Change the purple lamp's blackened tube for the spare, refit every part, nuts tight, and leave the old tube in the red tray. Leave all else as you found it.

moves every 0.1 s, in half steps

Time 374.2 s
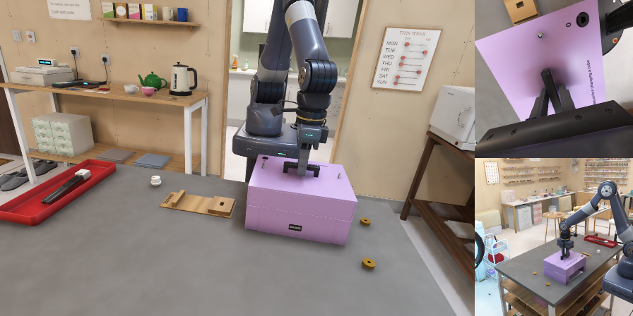C523 R546572403500600500518500598028e536456464

R499498502
hold
hold
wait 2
R499476502
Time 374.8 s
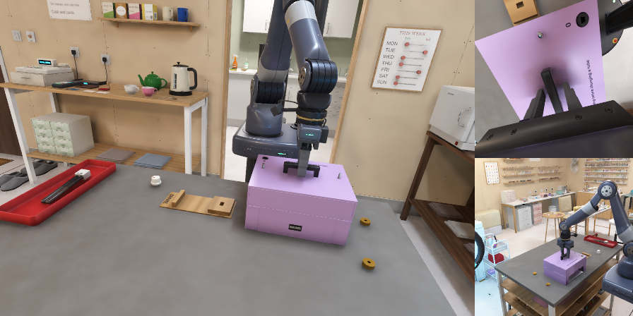C523 R546572403500600500518500598038e536456464

R499454502500500500496
R506446501
R519452498
R551470492
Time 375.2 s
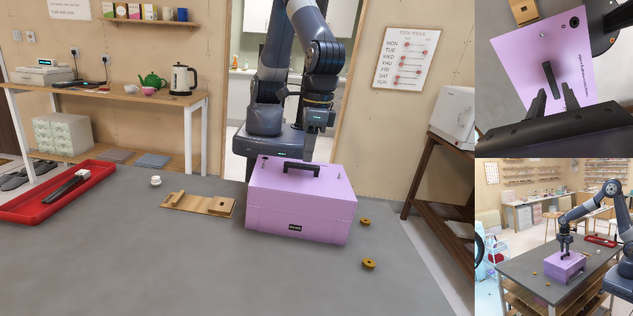C523 R548562403500600500518500598034e536453469

R581488487
R599510485
R604524485
R601540486
